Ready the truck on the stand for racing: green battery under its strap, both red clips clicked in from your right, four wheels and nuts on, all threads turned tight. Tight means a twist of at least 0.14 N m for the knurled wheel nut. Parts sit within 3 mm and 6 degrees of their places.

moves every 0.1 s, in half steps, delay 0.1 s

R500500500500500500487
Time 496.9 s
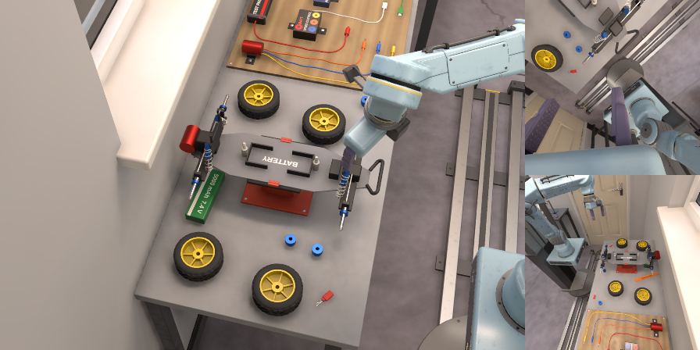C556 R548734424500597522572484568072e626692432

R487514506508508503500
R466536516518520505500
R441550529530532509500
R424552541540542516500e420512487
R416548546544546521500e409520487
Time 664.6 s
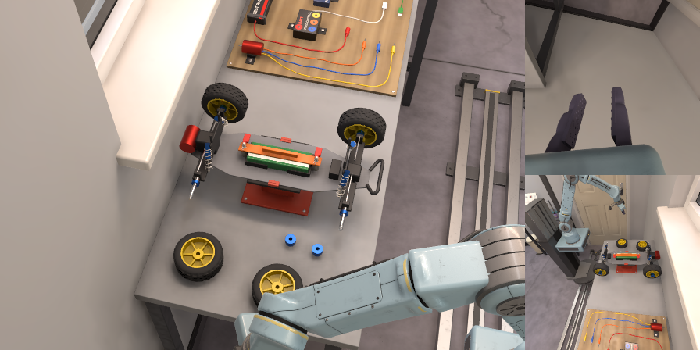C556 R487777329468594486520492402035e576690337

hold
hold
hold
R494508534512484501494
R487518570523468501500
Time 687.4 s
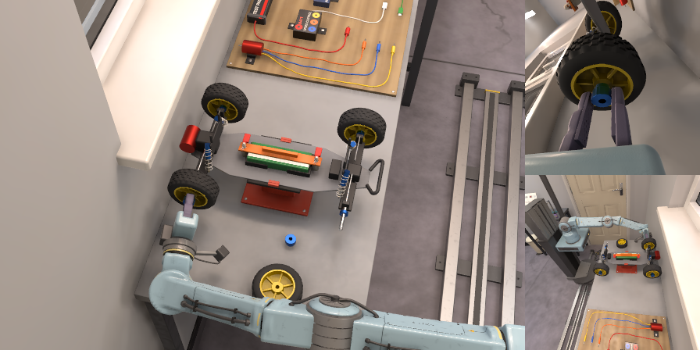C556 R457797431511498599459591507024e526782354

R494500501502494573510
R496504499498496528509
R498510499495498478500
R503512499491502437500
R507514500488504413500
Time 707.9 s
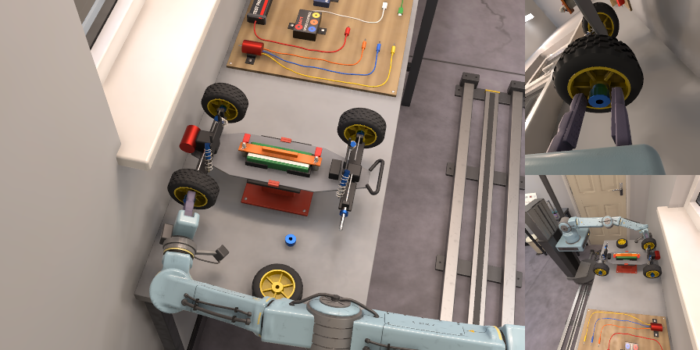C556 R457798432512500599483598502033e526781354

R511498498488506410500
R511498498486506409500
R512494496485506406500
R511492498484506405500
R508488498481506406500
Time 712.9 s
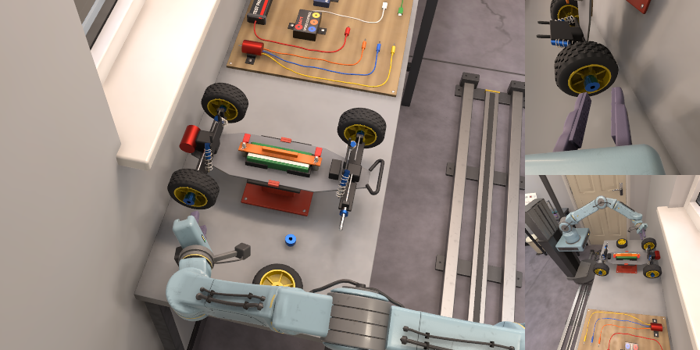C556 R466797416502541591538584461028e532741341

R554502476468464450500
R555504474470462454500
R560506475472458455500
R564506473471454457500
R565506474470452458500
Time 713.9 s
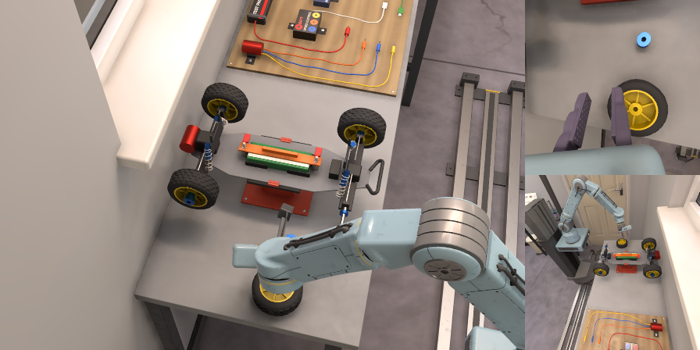C556 R501801401490585552599509505028e562702355

R578514473482454481500
R561512480487466487500
R533508490493484493500
hold
hold
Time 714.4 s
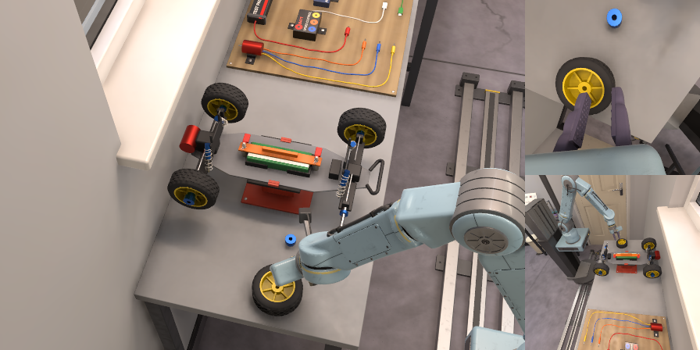C556 R517803395487592537594499535028e575695361

hold
hold
R499516502499500502500
R501534503
R501542503
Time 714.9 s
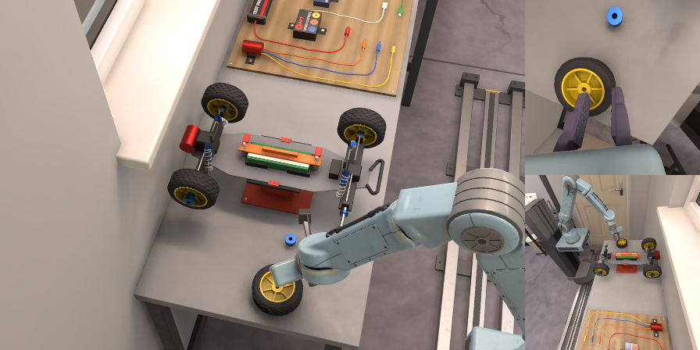C556 R517806395487592536594500535028e575695362

R500538500
R500532500
R500526500
R500524500
R500522500500500500483
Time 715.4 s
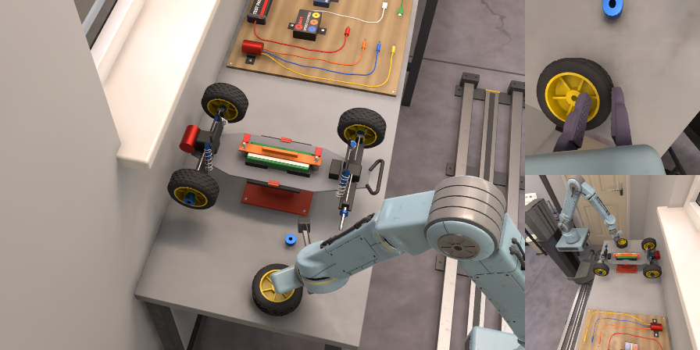C556 R517815395487592536594499535028e568700362

R497514498
R496506499
R497500501
hold
hold
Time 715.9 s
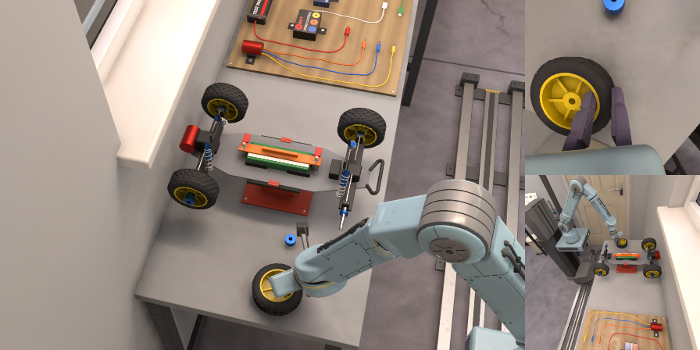C556 R516817395487592536594499535021e565702362

hold
hold
R500488500
R502474501500498500500
R503456502512488496500
R505442503527478492500
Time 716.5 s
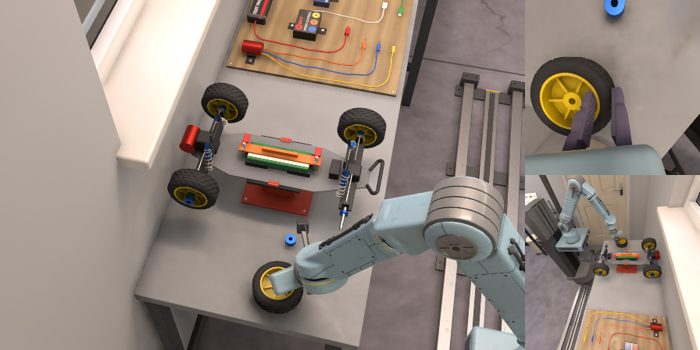C556 R516812396487591539592497538021e569699360

R511432502540468486500
R517432504547464480500
R519442503550464475500
R521450504551466474500e509488453
R521456504550468471500
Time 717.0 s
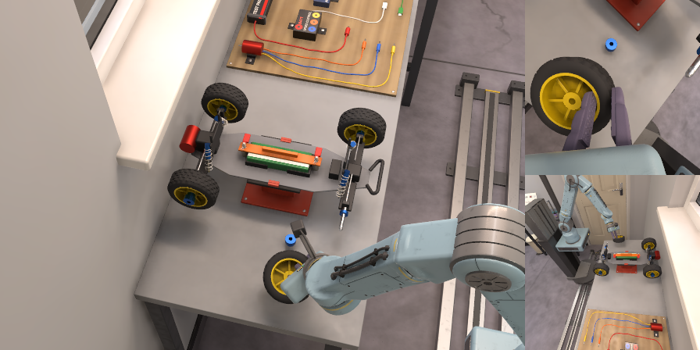C556 R520797397485574566575465556021e572693347

R522460507551472467500
R521466504552474465500
R521470504551478462500
R522472507550482461500
R522476507549486458500
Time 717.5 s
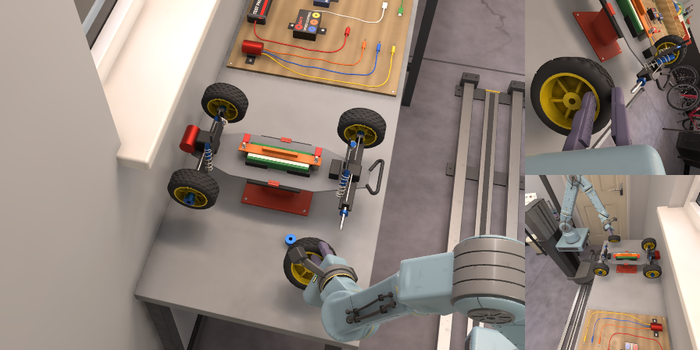C556 R526786398485537592538417540021e569695334

R522476507550490457500
R522478507549494458500
R523482508543498464500
R522484507534500470500
R512490503518500483500
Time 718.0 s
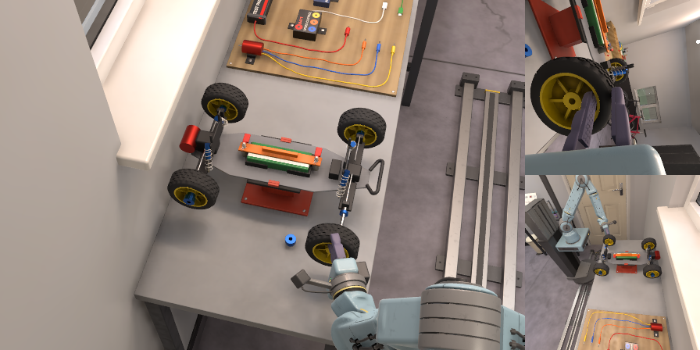C556 R532781400486505599505400506021e560702324

R504496501506500494500
hold
hold
R501502503
R503502507
R503502507503502499500
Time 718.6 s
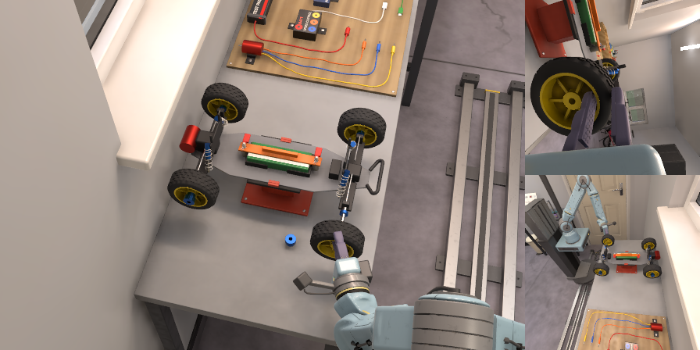C556 R533780401487500599500400500021e557705322

R504500508
R502500508
R503500509
R503500509
R503500509
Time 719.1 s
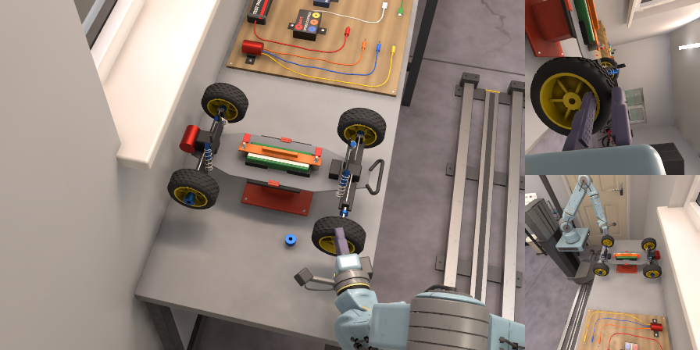C556 R534780403487499599500400499021e556706323

R502500511
R502500511
R504500515
R500500500
R498502496
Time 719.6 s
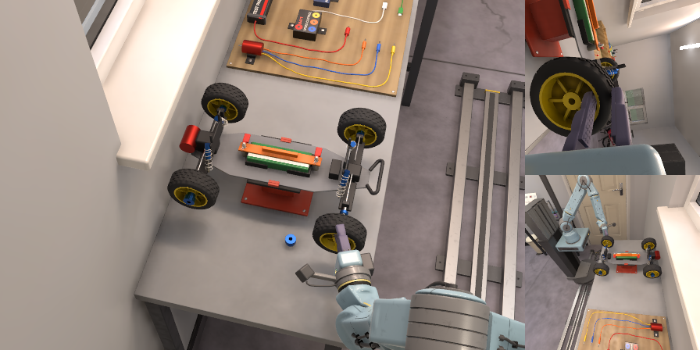C556 R534780405487499599500400499021e556706324

hold
hold
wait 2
R501500503
R501500506
hold
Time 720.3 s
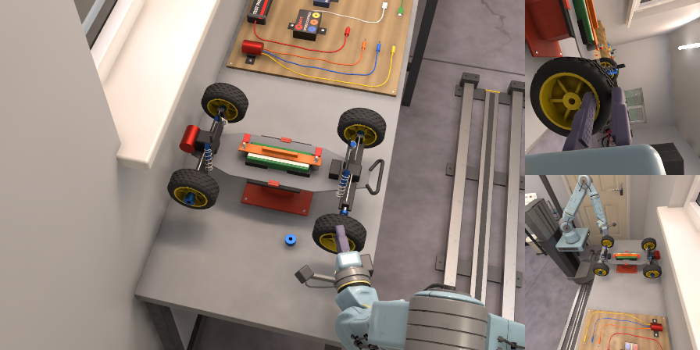C556 R534780404487499599499400499021e556706323

R501502506
R501500506
hold
R501498506
hold
hold
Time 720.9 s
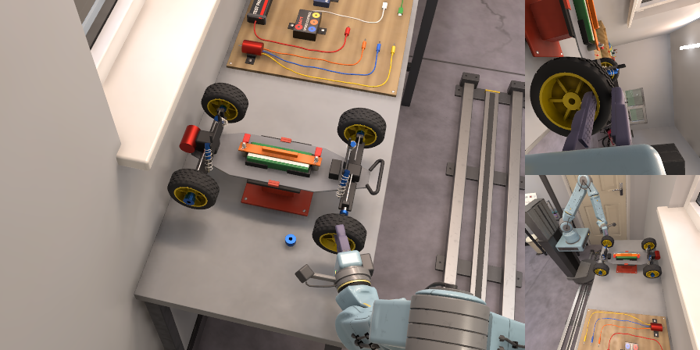C556 R534780405487500599500400500021e556706324

R500498500500500500500
R501500503
R502500504
R501500506
R501500506497500501500
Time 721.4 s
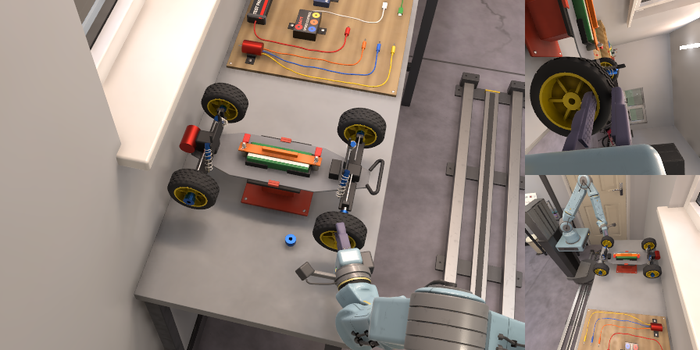C556 R534780406487500599500400499021e556706324

hold
R501500503
R501500506
R503500507
R501500506
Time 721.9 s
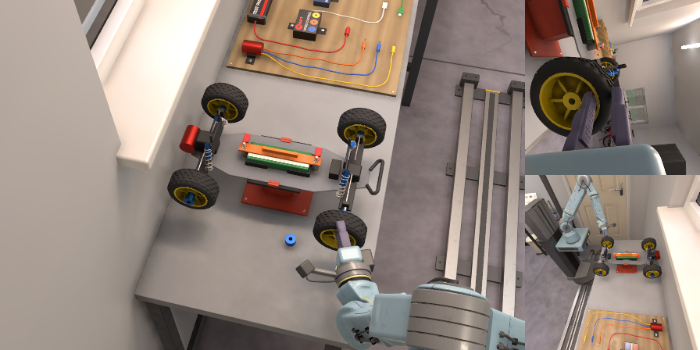C556 R535780407487501599500400501021e557705325

R502500504499500502500
R502500504
R501500506
hold
R499500504
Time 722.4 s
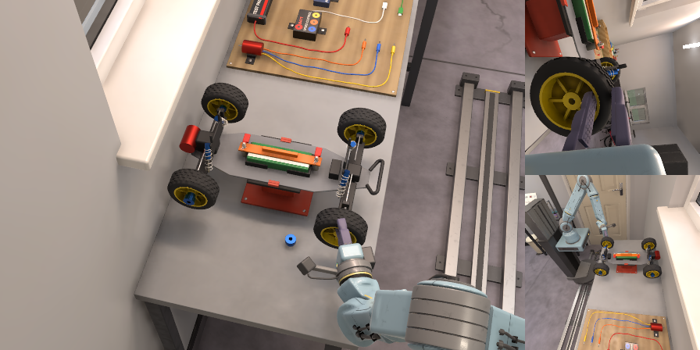C556 R535780408487501599501400501021e557705326

R501500503
R501500503497498501500
R501500503
R499500504
R499502504
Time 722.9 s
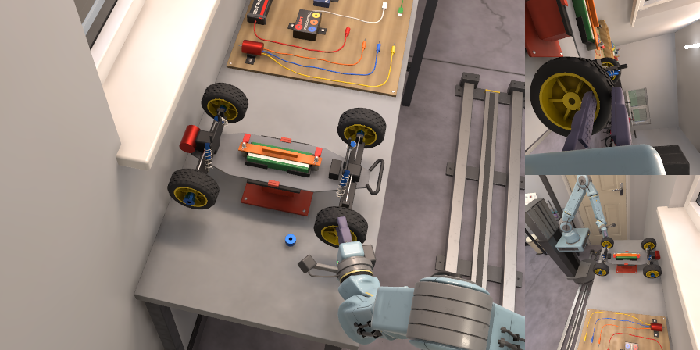C556 R535780409487503599501400503021e557704327

R501502506
R501500506
hold
R502500504
R502500504498502499500
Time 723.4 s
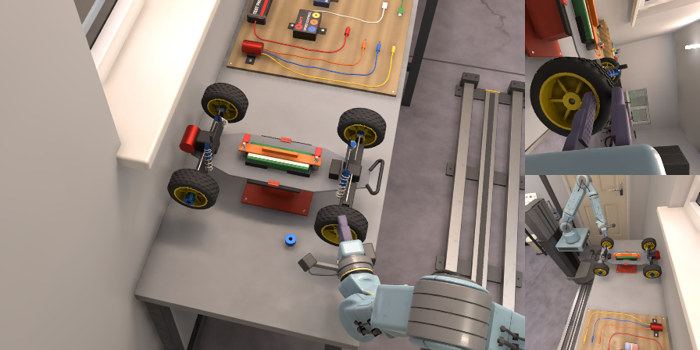C556 R536780409487503599501400503021e557704328

hold
R502500504499500502500
hold
R501500506
R500500507
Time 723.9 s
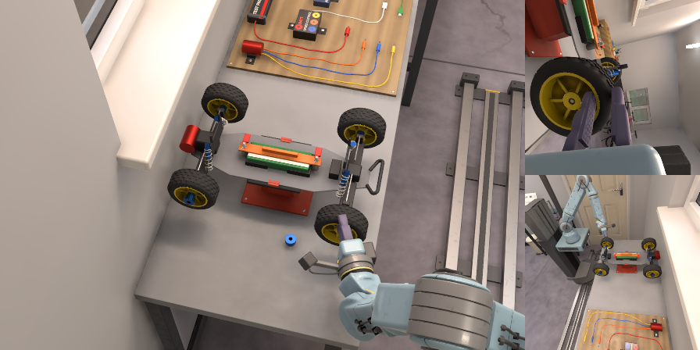C556 R536780410487503599501400503021e558704328

hold
hold
R501500506
R501498506500500500500
R500500500
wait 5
R500500500504498498500
R499502497509496497500
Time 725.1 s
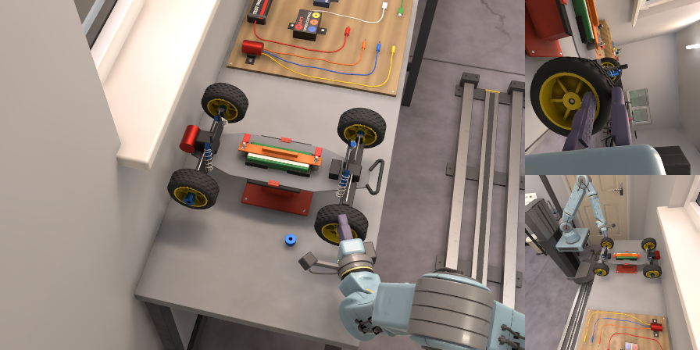C556 R536780410486502599500400502021e557704328

R500502500
R502500504
R503500509
R503500509
R502500508
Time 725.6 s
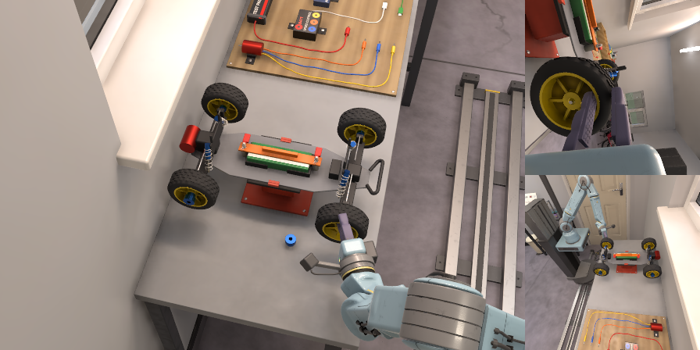C556 R536780411485500599499400499021e555706328

R502500511
R502500511
R503500509
R502500508
R502500511
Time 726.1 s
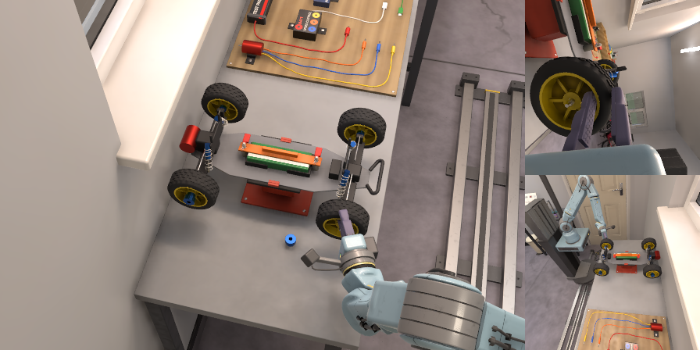C556 R537780413485500599499400500021e555706329

R504500512503500499500
R499500502500500500500
hold
hold
hold
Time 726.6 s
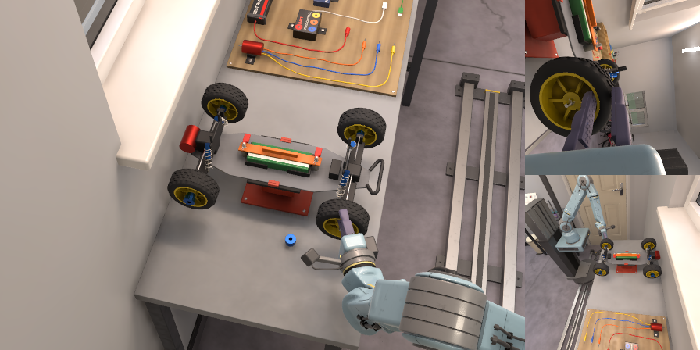C556 R537780413485501599499400501021e556706329

hold
R501500503500500500510
R501500503500500500508
R500502500
hold
hold
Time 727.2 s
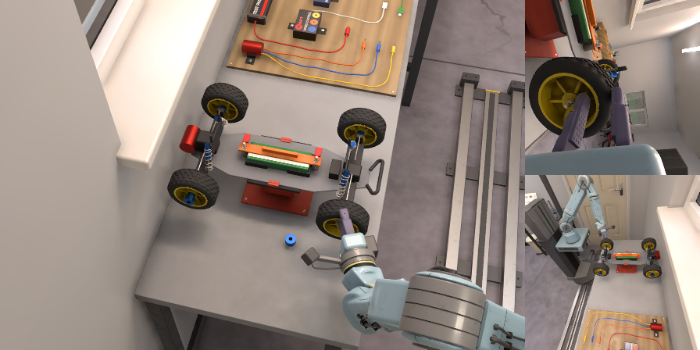C556 R537780413485501599499400501029e556706329

R500498500
R498496499
R496496488
R493498471
R490500460
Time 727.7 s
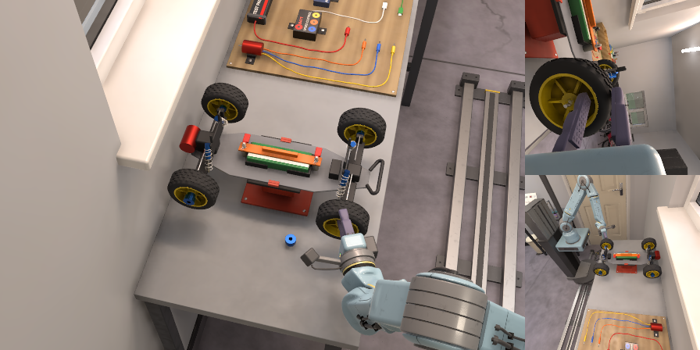C556 R536780412485501599499400501029e556705329

R489500462
R493500474
hold
hold
R473506504489502517506
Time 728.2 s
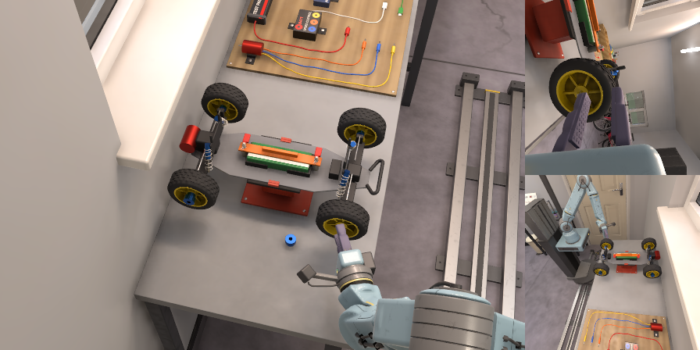C556 R534780404485501599499400500029e557705323

R446512505478502536500
R440514508470504549500
R450514507464508555500
R461512505461512558500
R469512503461514558500
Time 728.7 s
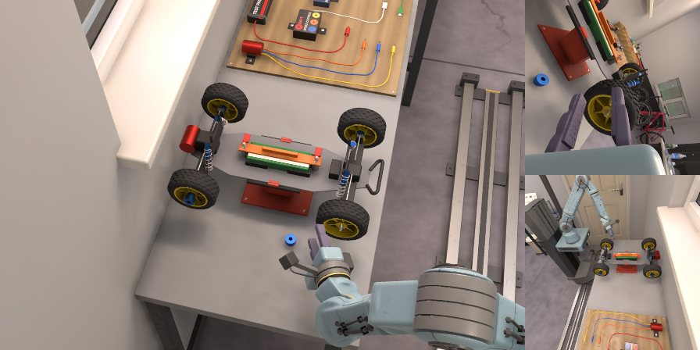C556 R522783406486519597538411523035e561701333

R479510503462516557500
R483510503461522558500
R487512501462524554500
R490512501463528552500
R493510500463532552500
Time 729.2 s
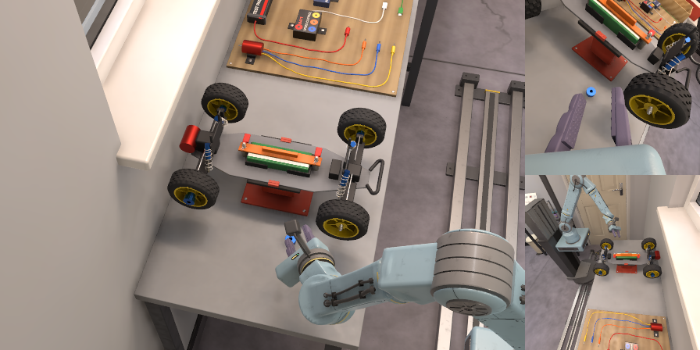C556 R517786407487543589579450536035e566697341

R493510500463534552500
R494512498464536548500
R495514497463540545500e519494537
R494512498464544543500
R496512499464546543500
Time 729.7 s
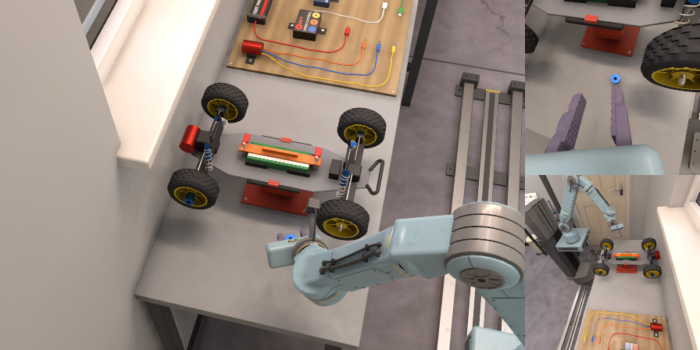C556 R515789406489565575599502513035e572694349

R495514497465548539500
R496514499465550535500
R496514499466552533500
R493516500466554533500
R493518500467556528500
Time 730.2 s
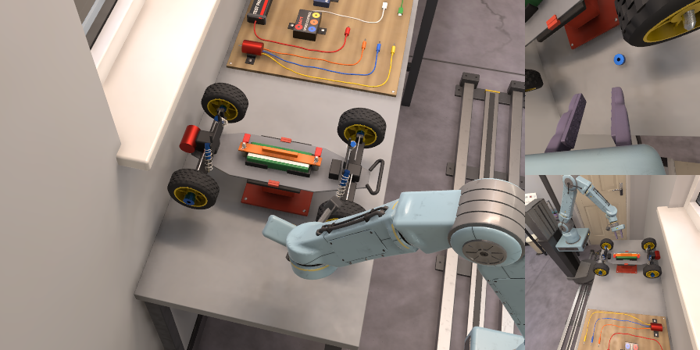C556 R514793406493583555586533461035e574694358

R493520503467558524500
R493522503467560521500
R492522504468560520500
R492526509468562515500
R493530514469562511500
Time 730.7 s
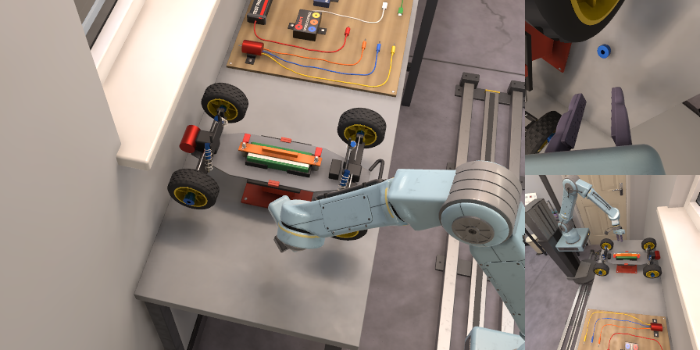C556 R512799407496596528536527411035e573700370

R495536523470564506500
R496542528471564505500
R500546533474556502500
R503542535480544501500
R504528527488526499500
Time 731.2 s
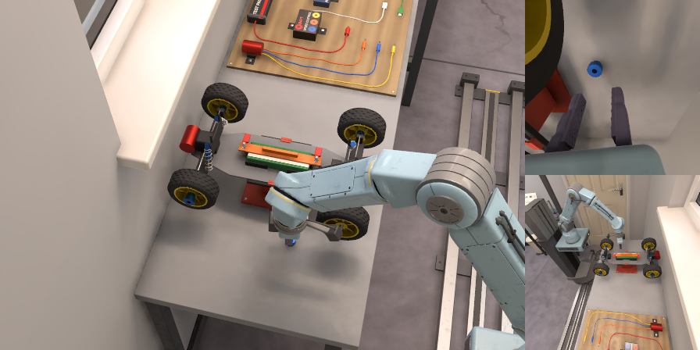C556 R511809413500600505485505401035e569708381

hold
hold
hold
hold
R498524499
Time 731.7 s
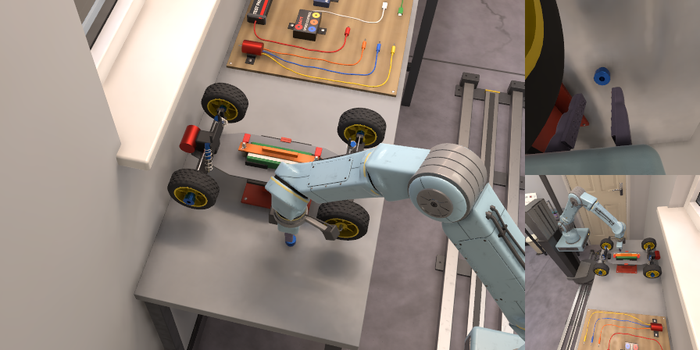C556 R511812416501600500473500404035e568712384

R497546501
R499544502
R500530500
R500524500
R499522502500500500483
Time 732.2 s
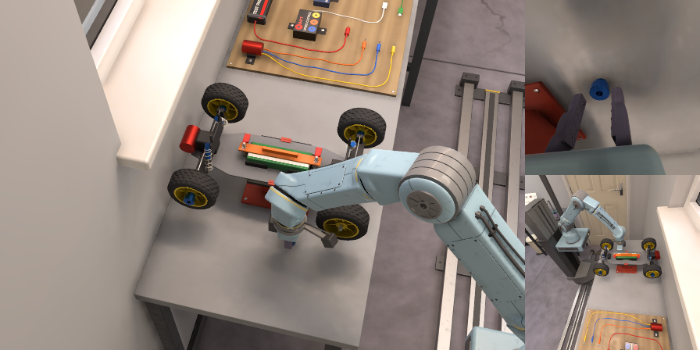C556 R511822416501600500474500404035e565717387

R501512506
R503504507
R503502507
hold
R500502500500500500492
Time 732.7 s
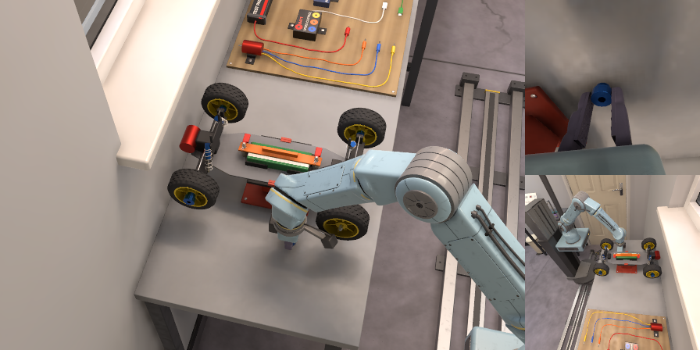C556 R511823417501600500474500404024e565718388

hold
R500500500
R500490500
R501478498503498499500
R503470492512484496500
R505468484523468491500e497468457
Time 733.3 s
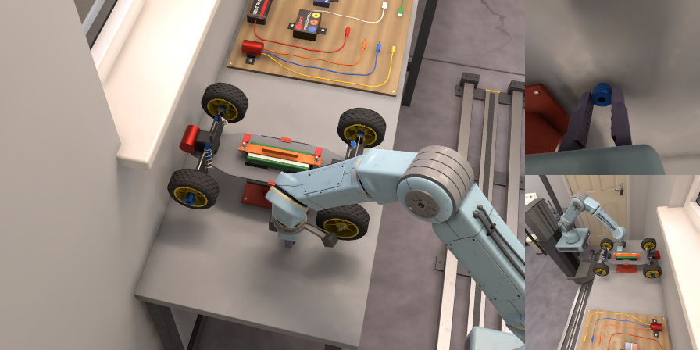C556 R511821417501600501474501403024e565716387

R509466472532454485500
R513464466538446479500
R515464462539442473500
R516464465538442468500
R518464469537446462500
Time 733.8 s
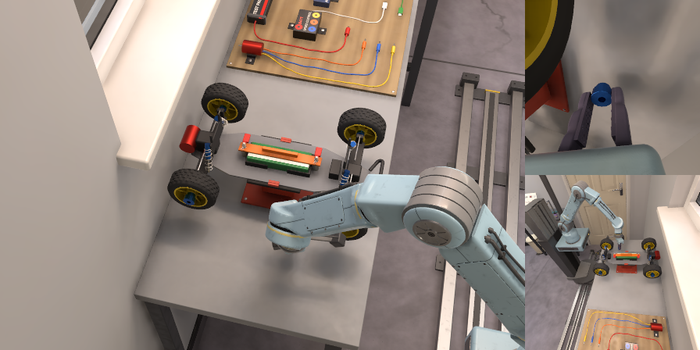C556 R514812410509595531518529406024e563707369

R519466472536448459500
R518468476536450457500
R519470479534454453500
R521470483533458447500
R522472488531462446500
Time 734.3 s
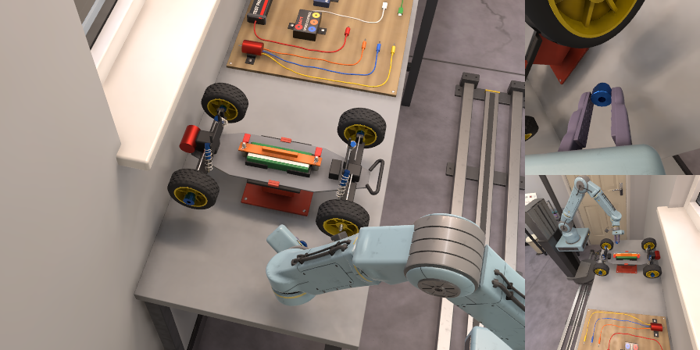C556 R519803403518573566571536440024e559703347

R523474491530466443500
R525476495531470439500
R527478499530474436500
R531480504529478435500
R536484507527484434500
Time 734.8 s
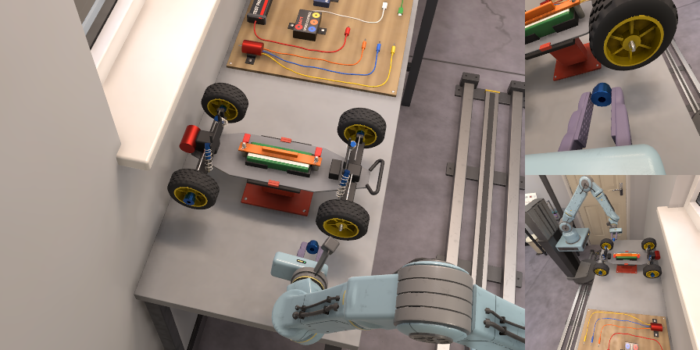C556 R526795401525534591597495475024e552710330

R539488509527488434500
R542492509524492442500
R542496506519496453500
R527498503510498473500
R509500501
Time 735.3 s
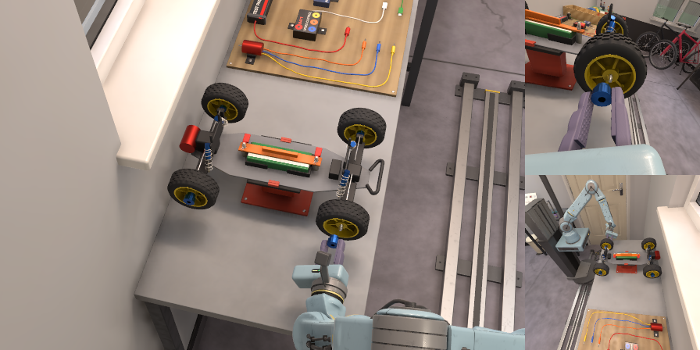C556 R536792403526502596585453478024e545719322

R502500501501500498500
hold
hold
R501500503
R502500508
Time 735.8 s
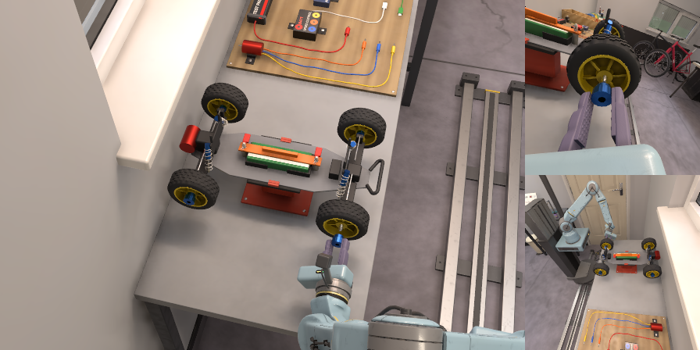C556 R537792403526499597583449477024e544720321

R502502511
R503502509
R503500509
R503500509
R503500509
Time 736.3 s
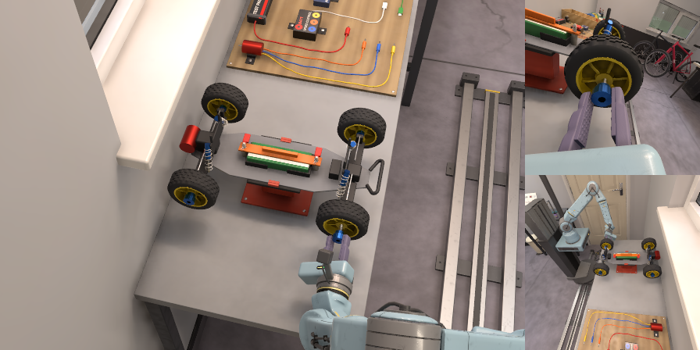C556 R538792406526499597583450477024e544720323

R502500508
R502500508
R502500508
R502500511
R502500508
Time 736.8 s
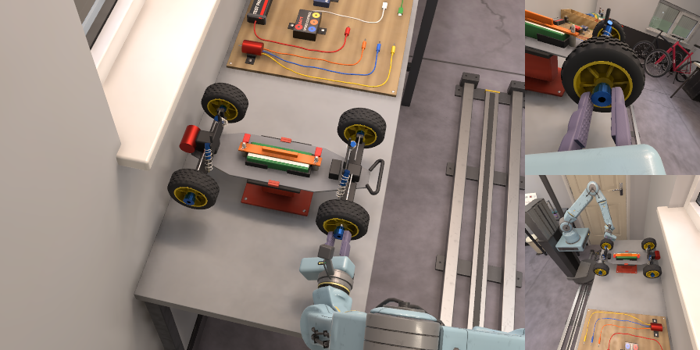C556 R539792408526499596583450477024e543720324

R500500500
hold
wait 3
R500500500503500507490
R500504500510500540500
R502508501520500575500
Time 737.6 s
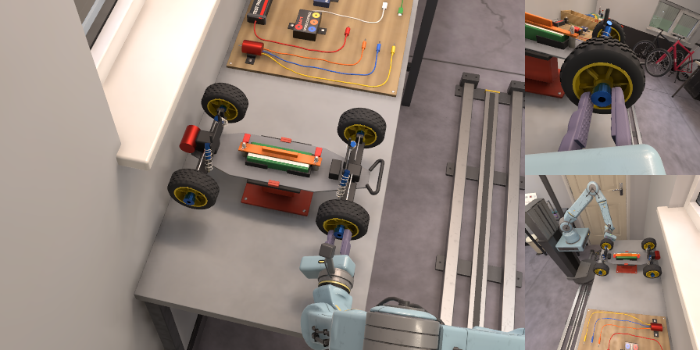C556 R539792408526499596586455476024e543720324

R500510500526500591500
R499510502526500594500
R497510501525500596500
R496510502525500596500e499500523
R494508501525500593500e498500525
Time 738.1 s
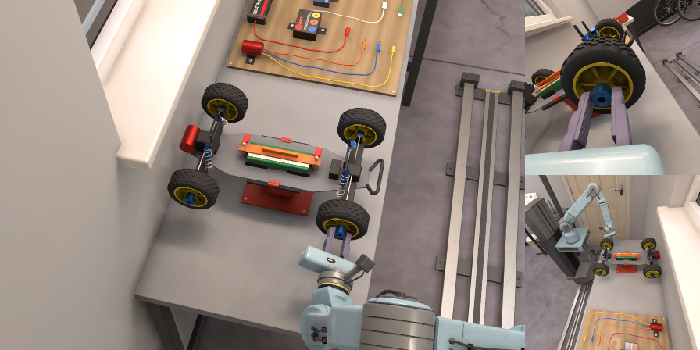C556 R539795409527499596588541476024e543721328

R493508503525500596500
R492506502525500596500
R491504503525500596500
R491502503525500596500
R491500503525500596500
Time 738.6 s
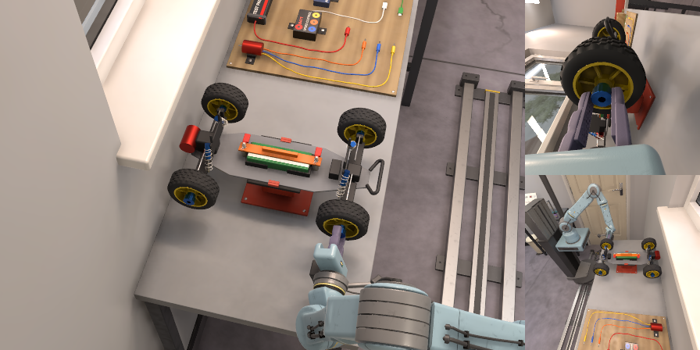C556 R537796409527500596521598495024e542721333

R491498503526500594500e505496522
R491498503525500596500
R492496502525500596500
R493496503524500588510
R495500504513500549509
